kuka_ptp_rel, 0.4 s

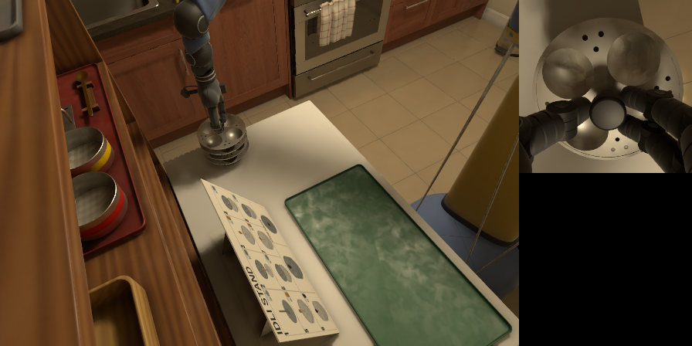R joints 93 70 -123 82 -60 4 -131, 674 -732 156, 0 0 -100, -59 -81 0, 24, tips 0 -24 176, 15 23 178, -15 22 178. Torso joints 893. Camera 1028 28 912, -33 -52 -79, -76 64 -11

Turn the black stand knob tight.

PTP_REL {A1 -3.14, A2 0.37, A3 4.90, A4 -0.85, A5 -2.14, A6 -0.83, A7 40.86}
GRIP(8.2)
SET_thumb({thumb_x 0.0, thumb_y 1.9, thumb_z -1.2})
SET_index({index_x 0.0, index_y -1.4, index_z -0.1})
SET_middle({middle_x 0.0, middle_y -2.1, middle_z -0.5})
SET_torso({t1 -1.8})
